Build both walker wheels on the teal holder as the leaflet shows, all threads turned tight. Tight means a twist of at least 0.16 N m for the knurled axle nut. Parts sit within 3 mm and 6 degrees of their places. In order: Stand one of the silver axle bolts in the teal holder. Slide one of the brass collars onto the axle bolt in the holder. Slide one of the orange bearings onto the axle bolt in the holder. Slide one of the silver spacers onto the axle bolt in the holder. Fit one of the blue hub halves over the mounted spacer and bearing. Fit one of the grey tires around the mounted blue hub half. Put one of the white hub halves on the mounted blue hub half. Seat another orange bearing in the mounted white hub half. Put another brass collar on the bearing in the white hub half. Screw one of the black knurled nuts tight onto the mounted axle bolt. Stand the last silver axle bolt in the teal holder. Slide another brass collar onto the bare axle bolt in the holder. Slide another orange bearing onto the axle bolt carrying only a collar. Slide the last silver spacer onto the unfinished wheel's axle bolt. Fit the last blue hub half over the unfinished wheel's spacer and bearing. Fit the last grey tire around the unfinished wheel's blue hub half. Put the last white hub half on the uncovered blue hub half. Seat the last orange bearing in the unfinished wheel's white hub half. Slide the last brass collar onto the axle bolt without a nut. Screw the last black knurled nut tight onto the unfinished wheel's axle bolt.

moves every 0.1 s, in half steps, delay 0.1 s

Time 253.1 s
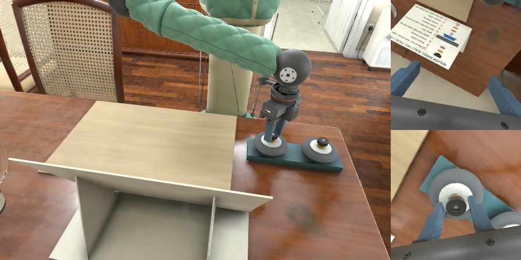C539 R560624398500600500577500564039e454543462 L560516368465590472594533489110e670513458

R499496502500500500481
hold
hold
hold
R499496502500506500500
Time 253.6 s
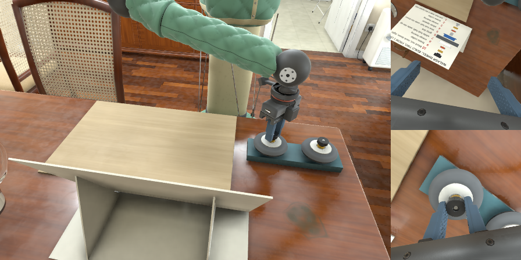C539 R560624398500600500577500564027e454543462 L560516368465590472594533489110e670513458

R499496502500528500492
R499496502499556498500
R499496502499584498500
R499496502500602500500
R499496502500610500500e512514499
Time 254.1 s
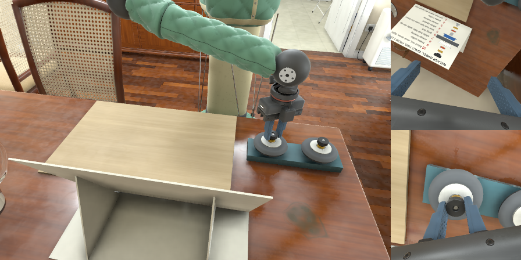C539 R560624398500600500600500510027e453544463 L560516368465590472594533489110e670513458

R499496502500610500500
R499496502498610501500
R499496502498612501500
R499496502499612498500
R499496502499610498500
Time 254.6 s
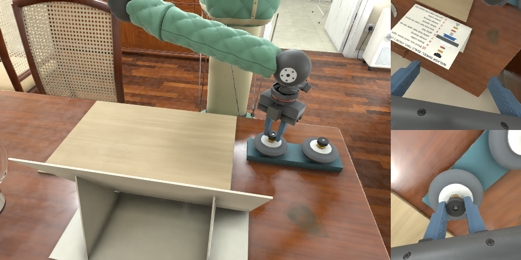C539 R560624398500600500558500419027e453547463 L560516368465590472594533489110e670513458

R499496502500610500500
R499496502498610501500
R499496502498610501500
R498496501500612500500
R498496501500610500500
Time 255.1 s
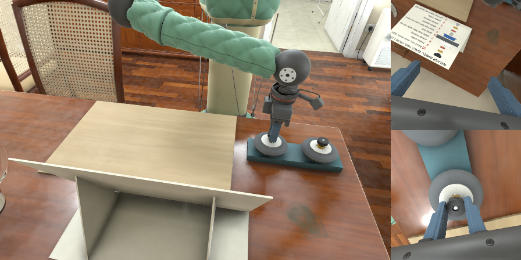C539 R560624398500600501451501413027e453552464 L560516368465590472594533489110e670513458

R499496502498612501500
R499498502498612501500
R499496502500608500500
R499496502500612500500
R499496502498612501500
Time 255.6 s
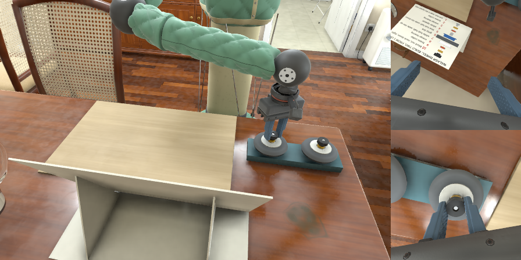C539 R560624398500600500401500489027e453557465 L560516368465590472594533489110e670513458

R499496502498610501500
R498496501500612500500
R498496501500610500500
R499498502500612500500
R499498502498612501500
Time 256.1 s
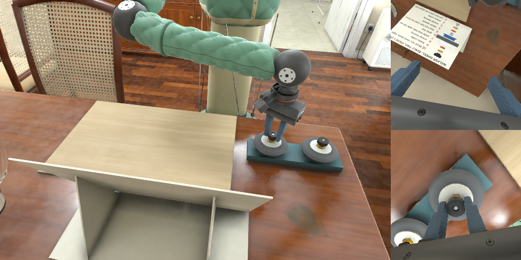C539 R560624398500600501440499580027e454564467 L560516368465590472594533489110e670513458

R499496502498608501500e514524504
R499496502500592500500
R499496502500574500512
R499496502500542500500
hold
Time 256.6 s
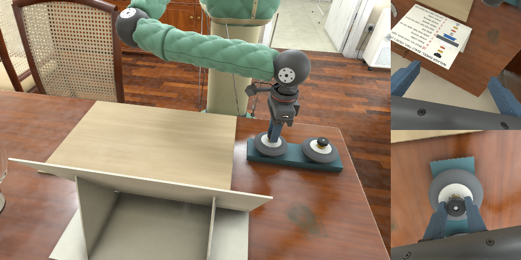C539 R560624399500600500511500599039e455568469 L560517368465590472594533489110e670513458

hold
R499498502498494501500
R499498502498472501500
R498496501500446500500
R498496501500418500500
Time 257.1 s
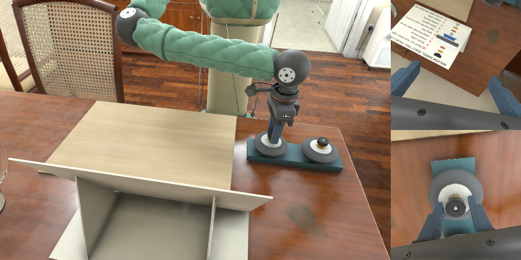C539 R560624398500600500483500599039e454567468 L560516368465590472594533489110e670513458

R499496502500400500500
R499498502500390500500
R499496502500388500500
R499496502500390500500
R499496502500388500500
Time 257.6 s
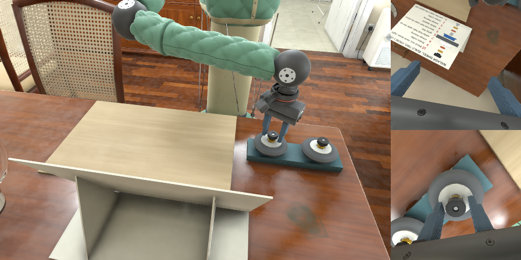C539 R560624398500600500411500545039e454560466 L560516368465590472594533489110e670513458

R497496503502390499500
R499496502502388499500
R498496501500390500500
R499496502499390498500
R499498502499388498500
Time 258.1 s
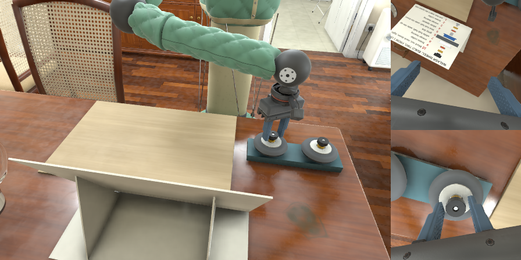C539 R560624398500600500416500446039e453554465 L560516368465590472594533489110e670513458

R499496502500390500500
R499496502500390500500
R499496502500388500500
R498496501500390500500
R499496502500390500500
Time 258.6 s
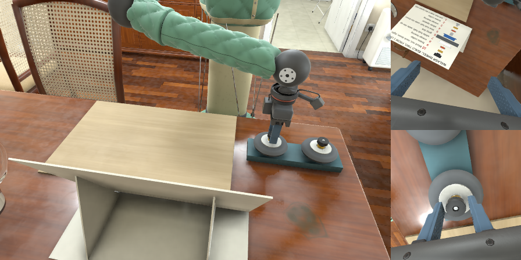C539 R560624398500600500505500400039e453550464 L560516368465590472594533489110e670513458

R499496502500392500500
R499496502500390500500
R499498502500388500500
R499496502500390500500
R499496502500388500500
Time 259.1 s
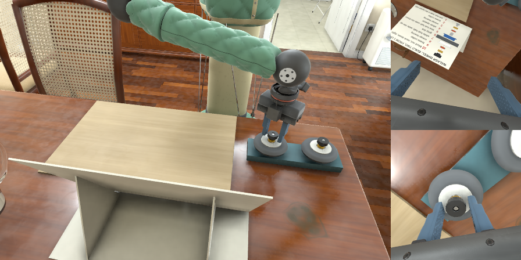C539 R560624398500600500589500454039e453546463 L560516368465590472594533489110e670513458

R499496502500392500500
R499498502500392500500
R498496501500392500500
R498496501500408500500
R499496502500430500500
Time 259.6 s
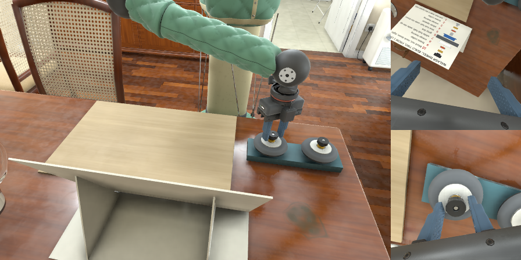C539 R560624398500600500588500547039e453543462 L560516368465590472594533489110e670513458

R499498502500460500500
hold
hold
R499496502500500500500
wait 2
R499496502500500500481
hold
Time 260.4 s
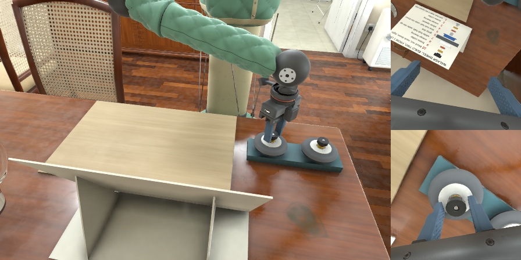C539 R560624398500600500578500562039e454542462 L560516368465590472594533489110e670513458

hold
hold
R499498502500504500500
R499498502500528500492
R499498502500556500500
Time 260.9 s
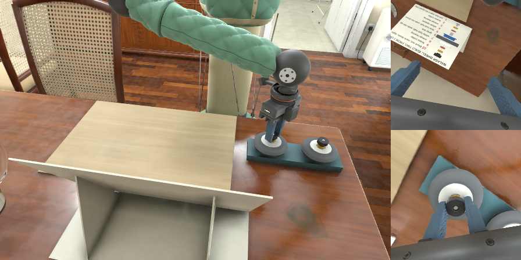C539 R560624398500600500583500556028e454543462 L560516368465590472594533489110e670513458

R499498502500582500500
R499498502500600500500
R499498502500608500500
R499498502499608498500
R499498502499608498500
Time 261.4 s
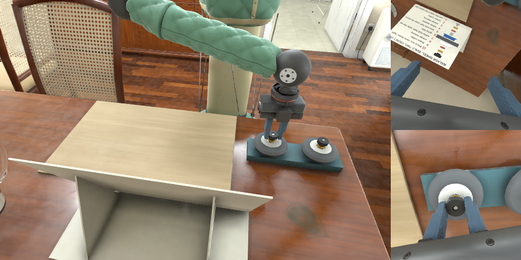C539 R560624398499600500598501479028e454546463 L560516368465590472594533489110e670513458

R499498502499612498500e510516499
R499498502500612500500
R499498502498612501500
R499498502498610501500
R499498502499612498500
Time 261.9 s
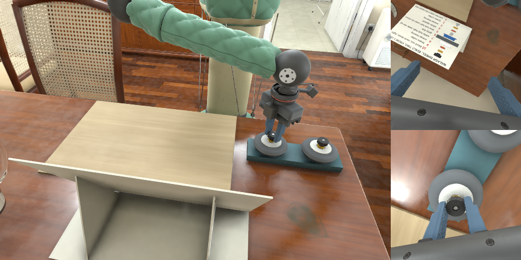C539 R560624399499600500520500402028e453548463 L560517368465590472594533489110e670513458

R499498502499610498500
R499498502498610501500
R498498501500612500500
R498498501500610500500
R498498501498610501500
